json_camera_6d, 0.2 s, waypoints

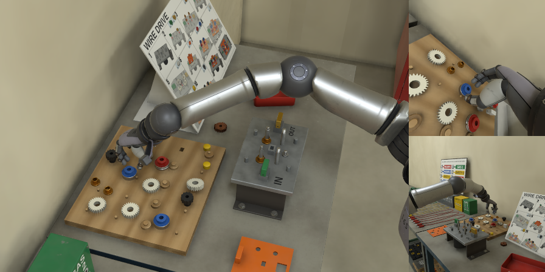R -174 64 1344, -1 72 70, -87 -35 35, 27, tips 12 19 104, 20 59 105, 5 59 105, -8 34 55. Base. Camera 1075, 1 -71 -70
{"arm": {"position": [-0.174, 0.064, 1.344], "rotation": [-0.491, 0.605, -0.626, -0.871, -0.349, 0.346], "gripper": 0.027, "thumb": [0.012, 0.019, 0.104], "index": [0.020, 0.059, 0.105], "middle": [0.005, 0.059, 0.105], "ring": [-0.008, 0.034, 0.055]}, "base": [0.000, 0.000, 0.000]}

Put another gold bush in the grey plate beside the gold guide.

{"arm": {"position": [-0.180, 0.067, 1.349], "rotation": [-0.491, 0.607, -0.625, -0.871, -0.343, 0.352], "gripper": 0.027, "thumb": [0.013, 0.019, 0.104], "index": [0.020, 0.059, 0.105], "middle": [0.005, 0.059, 0.105], "ring": [-0.008, 0.034, 0.055]}, "base": [0.036, -0.017, 0.030]}
